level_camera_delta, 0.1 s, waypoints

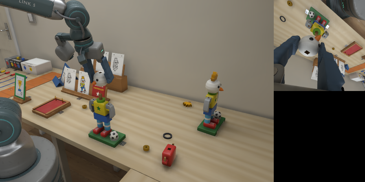R -173 313 777, 8 96 25, -96 0 28, 56. Camera 1329, -1 43 90, 100 3 0

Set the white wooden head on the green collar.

R489507492499484500492
